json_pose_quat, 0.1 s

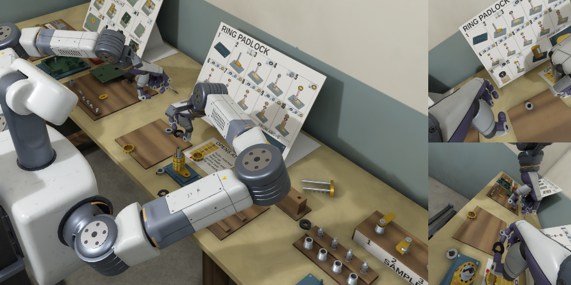R 465 56 80, -6 7 -100, 12 99 6, 14, tips 18 26 107, 17 66 108, 7 44 66, -10 41 59, -22 41 54. L 501 218 108, 0 -16 -99, -100 0 0, 19, tips 17 -23 106, 17 -71 108, 6 -43 74, -10 -40 66, -21 -39 60. Base. Camera -173 -817 952, 51 57 -64, 76 -65 1
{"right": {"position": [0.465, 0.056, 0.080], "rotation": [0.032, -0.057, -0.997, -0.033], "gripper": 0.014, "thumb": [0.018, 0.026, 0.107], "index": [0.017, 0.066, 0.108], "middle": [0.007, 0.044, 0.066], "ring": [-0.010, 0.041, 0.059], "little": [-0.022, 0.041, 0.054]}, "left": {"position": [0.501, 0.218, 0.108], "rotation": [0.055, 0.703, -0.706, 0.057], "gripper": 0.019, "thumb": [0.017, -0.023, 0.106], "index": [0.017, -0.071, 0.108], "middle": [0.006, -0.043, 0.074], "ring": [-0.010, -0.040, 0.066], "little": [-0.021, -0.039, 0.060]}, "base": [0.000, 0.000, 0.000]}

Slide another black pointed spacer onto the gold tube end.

{"right": {"position": [0.452, 0.029, 0.104], "rotation": [-0.011, -0.206, -0.977, -0.058], "gripper": 0.000, "thumb": [0.017, 0.028, 0.105], "index": [0.018, 0.061, 0.106], "ring": [-0.010, 0.042, 0.059], "little": [-0.021, 0.041, 0.053]}, "left": {"rotation": [0.055, 0.703, -0.706, 0.056], "index": [0.017, -0.072, 0.107], "ring": [-0.010, -0.040, 0.067]}}
